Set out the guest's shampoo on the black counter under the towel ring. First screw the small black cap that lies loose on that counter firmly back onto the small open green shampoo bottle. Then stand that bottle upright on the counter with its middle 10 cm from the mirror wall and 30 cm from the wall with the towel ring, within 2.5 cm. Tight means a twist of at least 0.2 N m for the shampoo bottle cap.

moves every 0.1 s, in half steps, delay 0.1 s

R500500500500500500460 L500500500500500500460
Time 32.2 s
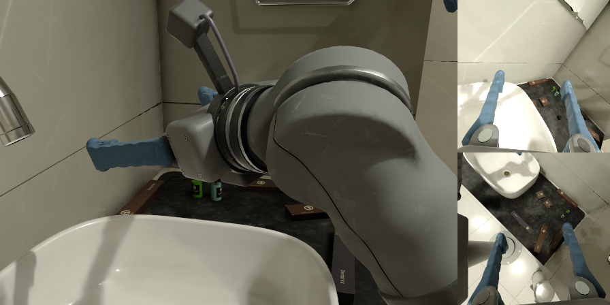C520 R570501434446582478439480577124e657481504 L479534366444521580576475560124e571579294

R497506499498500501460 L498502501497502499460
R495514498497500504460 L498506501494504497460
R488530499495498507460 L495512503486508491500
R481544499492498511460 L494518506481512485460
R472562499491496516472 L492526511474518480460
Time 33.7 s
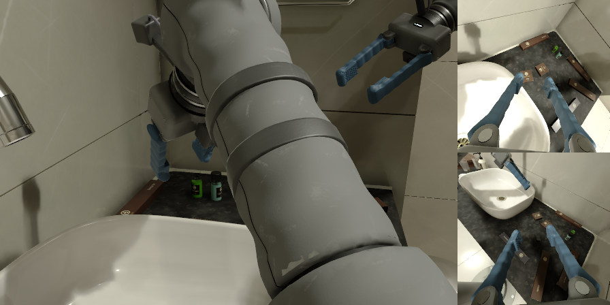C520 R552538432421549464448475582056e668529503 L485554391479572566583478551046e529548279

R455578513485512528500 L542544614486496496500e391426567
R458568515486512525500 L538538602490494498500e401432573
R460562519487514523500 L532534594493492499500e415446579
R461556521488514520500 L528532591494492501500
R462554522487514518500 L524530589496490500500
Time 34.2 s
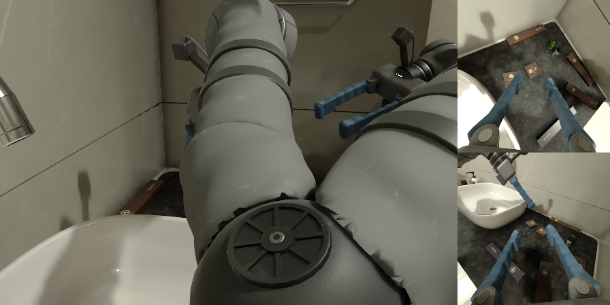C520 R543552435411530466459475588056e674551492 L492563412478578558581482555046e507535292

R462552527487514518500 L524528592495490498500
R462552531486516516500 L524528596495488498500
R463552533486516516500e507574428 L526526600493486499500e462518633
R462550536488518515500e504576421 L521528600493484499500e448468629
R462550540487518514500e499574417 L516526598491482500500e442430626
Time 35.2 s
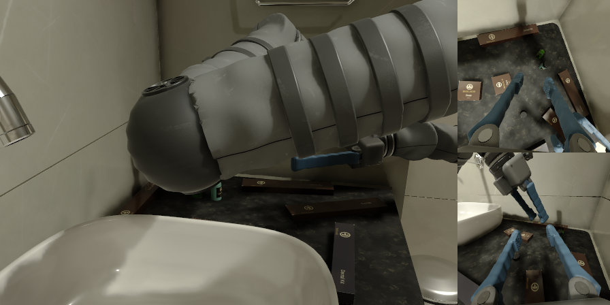C520 R527572450401506485484488598056e675577467 L497575451469586541565488575046e490529342

R457556573482530509500e461542421 L462530604473464487500e519430664
R462548565483526507500e462532432 L455524585473466487500e526430643
R471538552488522504500e467524447 L457516564478472489500e527442610
R478528539492516502500e474516459 L463510542482480491500e524456580
R485518524494510501500e483510473 L476506524490488494500e515474546
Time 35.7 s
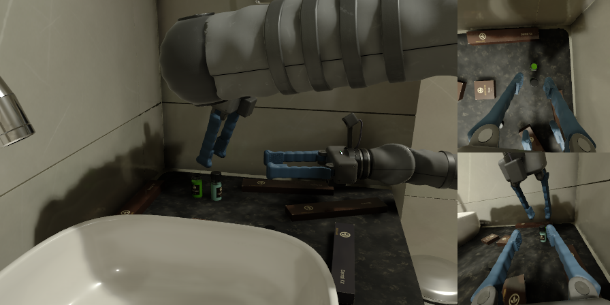C520 R519582463400500503503498600056e667585452 L489581469470594516544499590046e494515377

R493508513e490506485 L488502511
Re495504491
hold
hold
hold
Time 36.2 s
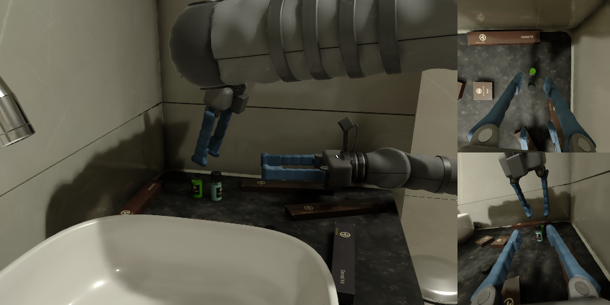C520 R518583465400500505505500600056e666585450 L488581471471595513542500591046e495514379

L494508501
L488520499
L480538501
L477554503
L476562506
L477560508
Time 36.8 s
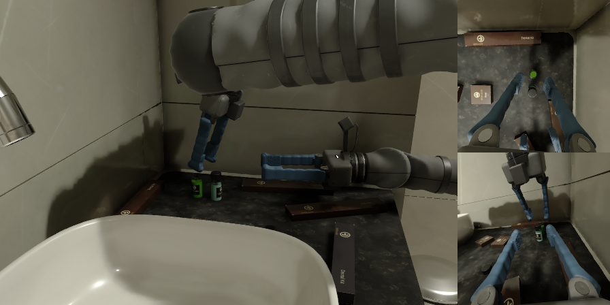C520 R518583465400500505505500600056e666585450 L485586471471595513542500591046e495516379

L483550507
L487538505
L492524502
hold
hold
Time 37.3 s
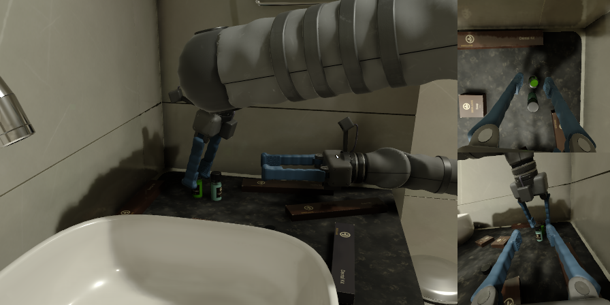C520 R518583465400500505505500600056e666585450 L482595472471595513542500591046e497521381

L500502500500500500466
L500500500
hold
hold
hold
hold
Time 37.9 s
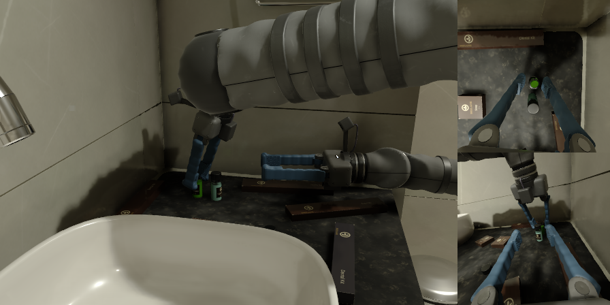C520 R518583465400500505505500600056e666585450 L482596472471595513542500591025e497522381

L500498500
L503480501500502500500
L506456499500504500500
L511420499500510500490
L516390496500514500500
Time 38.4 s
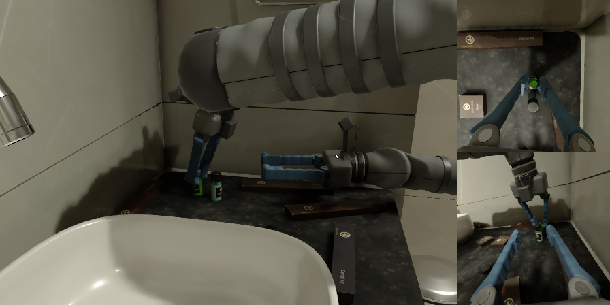C520 R518583465400500505505500600056e666585450 L482593472471595514543500590019e497520380

L522376495500524500500
L532382492500532500500
L540416490497540499500
L544454488498546501500
L547486486497550499500
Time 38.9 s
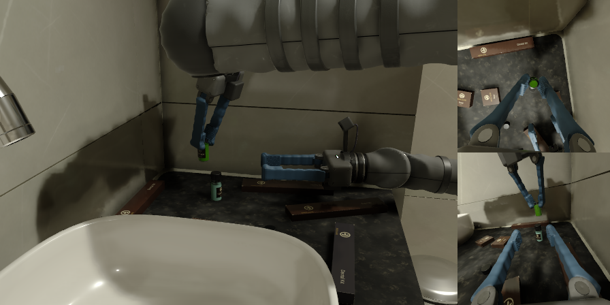C520 R518583465400500505505500600056e666585450 L487572471473594519557500582019e493509376

L547500486500552500500
L548504488499554498500
L548506488500554500500
L548506488500554500500
L550506487502552499500
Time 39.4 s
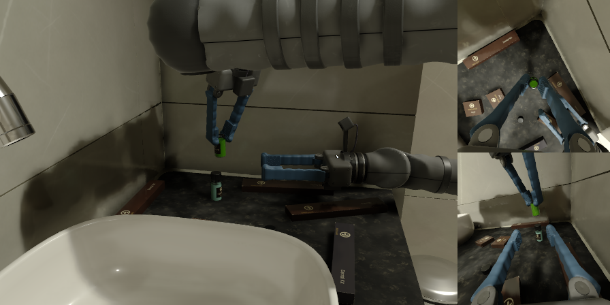C520 R518583465400500505505500600056e666585450 L497571469482595526583501555019e490508369

L556508486501552497500
L563512487499550498500
L577522487499538498500
L585530489500526500500
L579532492
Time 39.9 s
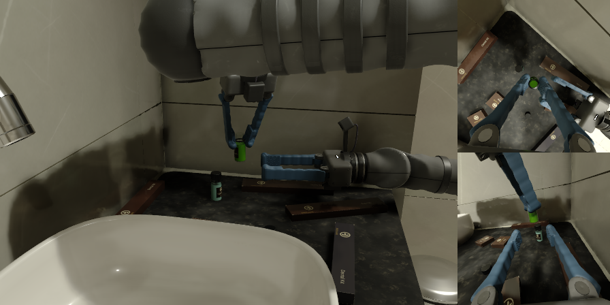C520 R518583465400500505505500600056e666585450 L507573466491595531596500528019e489510366

L563526496
L539518497
L520508499499500498500
hold
L503500501
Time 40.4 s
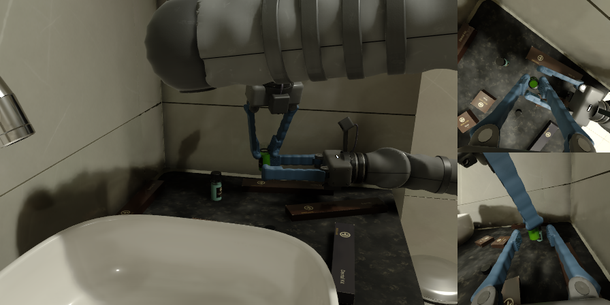C520 R518583465400500505505500600056e666585450 L519577465493595532598500522019e490512368

hold
hold
R500500500500500500460
R500500500500500500460
R500500500500500500460
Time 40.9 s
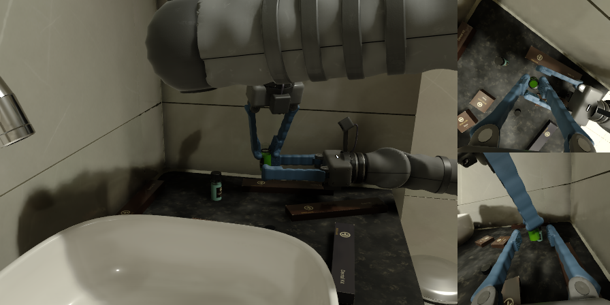C520 R518583465400500505505500600056e666585450 L519578466493595531597500522019e490513369

R500500500500500500460
R500500500500500500465
hold
L500500500500500500525
hold
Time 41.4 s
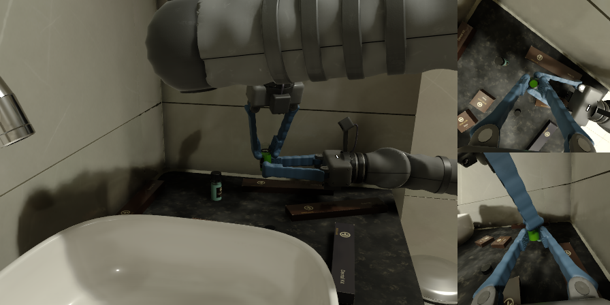C520 R518583465400500505505500600022e666585450 L519578466493595531597500522019e490513369

hold
hold
hold
hold
L499490498497500499500
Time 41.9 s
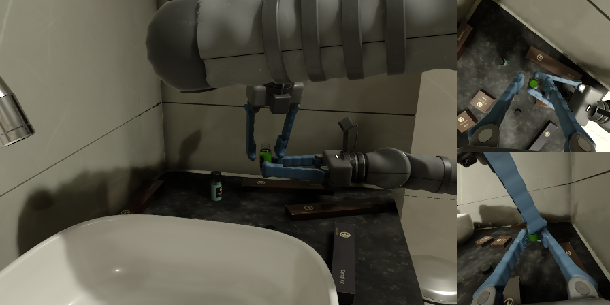C520 R518583465400500505505500600022e666585450 L519578466493595531597500522044e490513369

L499470498493500499500
L502452490485494497500
L501442477479486495500
L503450458476474493500
L500466444477464492500
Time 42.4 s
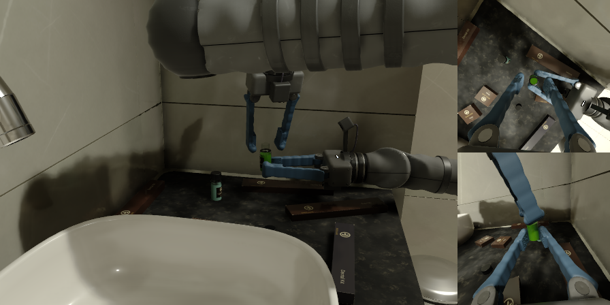C520 R518583465400500505505500600022e666585450 L519572464494596526597500525044e491508371

L501486434479456491500
L501500429482452491500
L501518429487450493500
L502536431497450495500
L500552432503448496500
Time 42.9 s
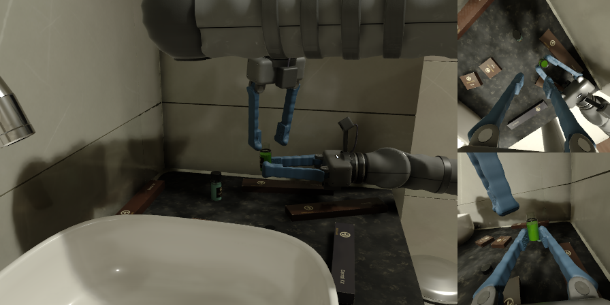C520 R518583465400500505505500600022e666585450 L519568452494599511586499550044e490504368

L499562435508448498500
L500564436510448497500
L501566438511450499500
L500566436511450499500
L501566438511450499500
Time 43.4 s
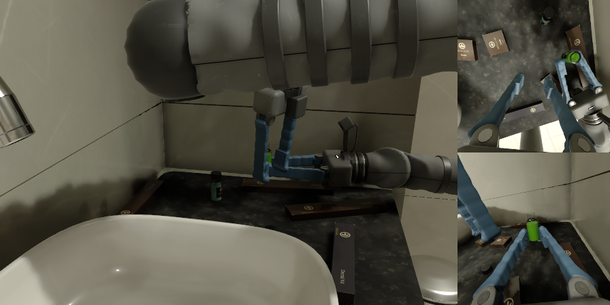C520 R518583465400500505505500600022e666585450 L519580440492599513564495577044e487513356

L501560445510454497500
L501548454508464498500
L499534469506476499500
hold
L501508493502494499500
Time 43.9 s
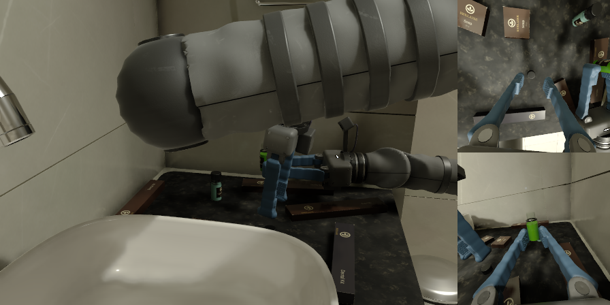C520 R518583465400500505505500600022e666585450 L520590429489598517540489591044e488521345

hold
hold
hold
R498500501502500499500 L500508500496500497496
L498516501490500494500
R498500501504500500500 L497528504483500489500
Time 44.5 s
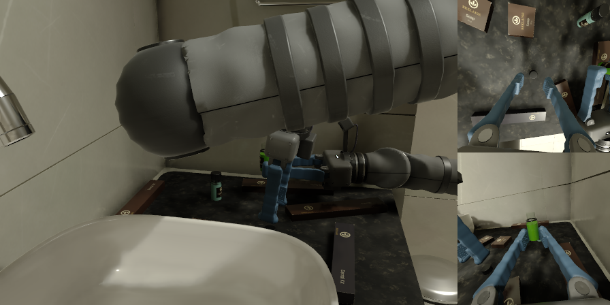C520 R518583465400500505505500600022e666585450 L520591429489598517537488592044e488522344

R501500502504500500500 L497538506476500485500
L498544508475500484500
L497546506476500485500
L497544504
L499538503
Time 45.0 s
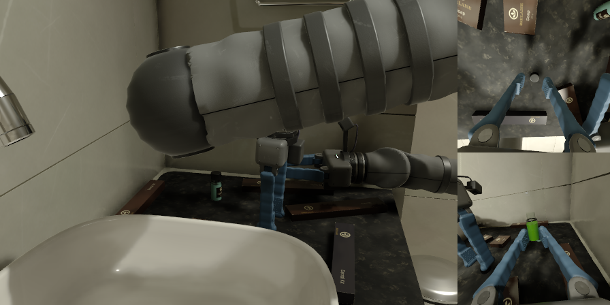C520 R518583465400500505505498600022e666585450 L519598430498600504537497593040e489524350

hold
hold
L500504500
L500502500500500500460
hold
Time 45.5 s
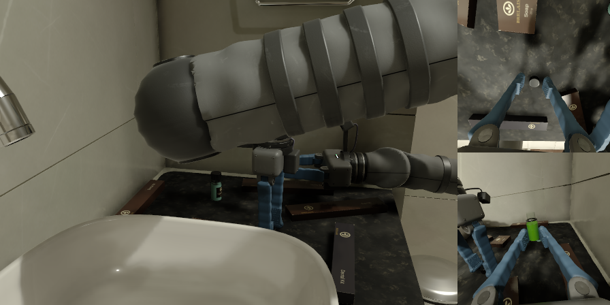C520 R518583465400500505505498600022e666585450 L519603430500600500537500593040e490526352

hold
hold
hold
hold
hold
hold
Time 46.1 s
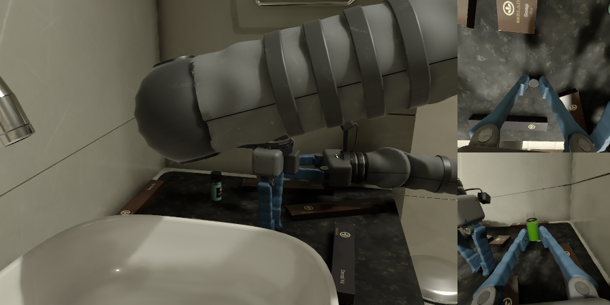C520 R518583465400500505505498600022e666585450 L519603430500600500537500593021e490526353

L500498500500498500500
L501484502500494500500
L500466504500486500500
L500436509500476500500
L499410514500466500500
L499390516500458500500
L500380518498454501500
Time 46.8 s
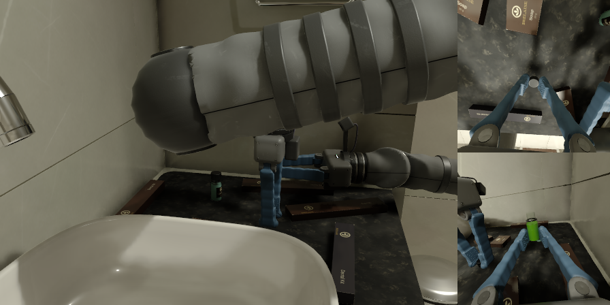C520 R518583465400500505505498600022e666585450 L519596431500600500527500596021e489523353

L502378521497452499500
L502382526497452499500
L501402536499450498500
L500424547500450500500
L501454561500450500500
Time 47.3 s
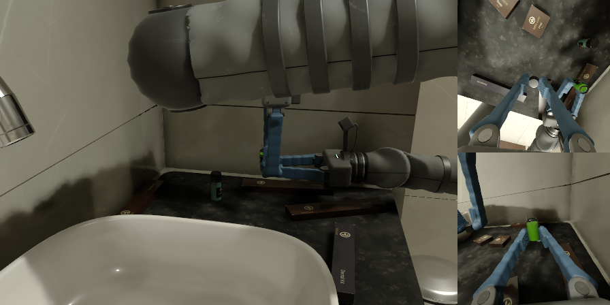C520 R518583465400500505505498600022e666585450 L519571436500600500491500600021e488513360

L501476574500452500500
L503492582500452500500
L502498585500452500500
L501500588501452502500
L500502586501456502500
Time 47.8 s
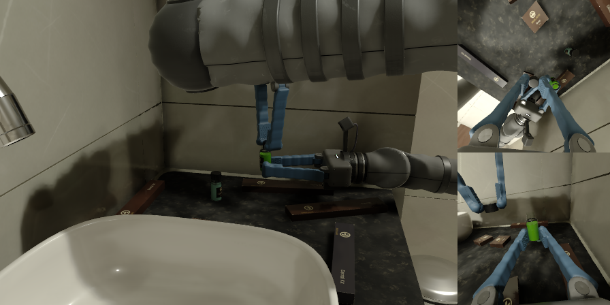C520 R518583465400500506506498600022e666585450 L519567449501600499462501593021e491513372

L501508579501466502500
L501512565
L500512543
L501508522
hold
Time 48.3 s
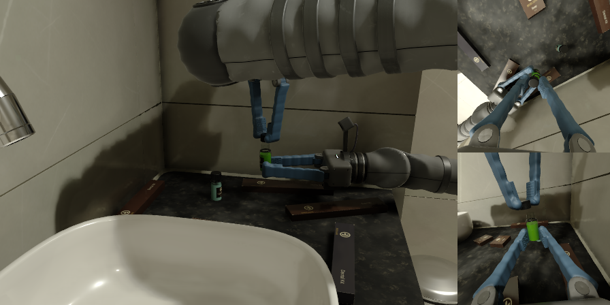C520 R518583465400500505505498600022e666585450 L519568464500600499444501583021e497513384

hold
hold
hold
L499504503500484500500
L497510504500466500500
L497512504500452500500
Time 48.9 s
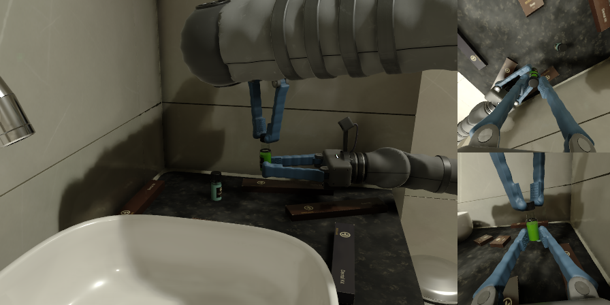C520 R518583465400500505505498600022e666585450 L519569465500600500443500582021e498514385

L497510499500448500500e501510497
L501504497500446500500e498506496
L503502496500446500500e498506496
L504502498500446500500
L503502501500446500500
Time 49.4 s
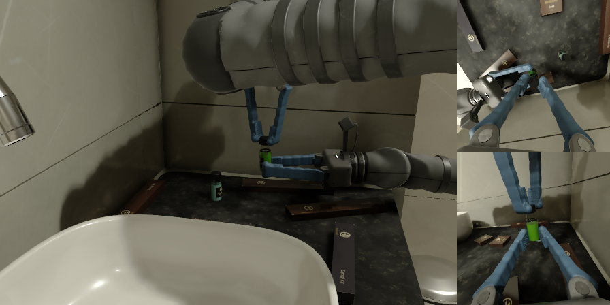C520 R518583465400500505505498600022e666585450 L519570465500600500419500558021e498516385

L502502504500446500500
L500502504500444500500
L499500503500444500500
L498500501500446500500
L497500499500446500500
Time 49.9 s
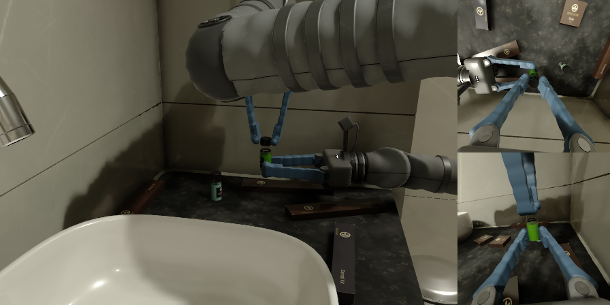C520 R518583465400500505505498600022e666585450 L519571465500600500403500524021e499519385

L498502496500446500500
L499502498500446500500
L501502497500448500500
L502504499500462500500
L503506501
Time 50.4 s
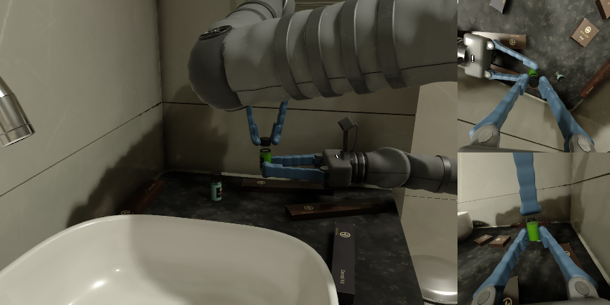C520 R518583465400500505505498600022e666585450 L519571465500600500401500488021e500522385

L501508502
hold
L500504500
hold
hold
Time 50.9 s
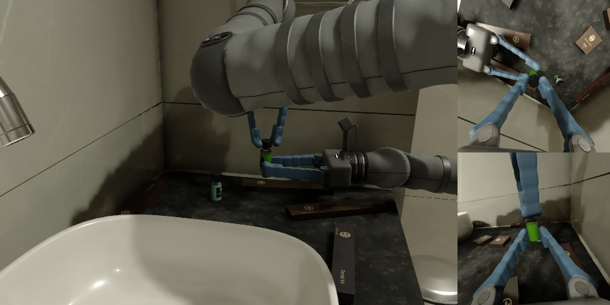C520 R518583465400500505505498600022e666585451 L519572465501600500402501479021e500523385

L498502501501526502500
L498502501501556502500
L498502501501594502500
L498502501501622502500
L498502501501640502500
